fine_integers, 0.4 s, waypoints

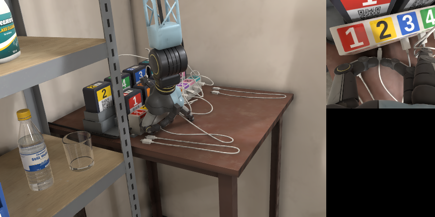R 674 -75 10, 32 -32 -89, -45 -88 15, 4, tips 0 -17 159, 30 112 168, 0 10 160, -30 106 171. Base. Camera 191 823 484, 43 -82 -37, -90 -43 -9
67442,-7536,963,27671,-6199,5794,395,0,-1750,15888,3034,11163,16756,0,976,16029,-3034,10610,17104,0,0,0

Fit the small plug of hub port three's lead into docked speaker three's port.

67646,-7362,697,27894,-6100,5844,0,0,-220,14909,3034,11895,16188,0,-1325,14529,-3034,12457,15659,46,-4,1
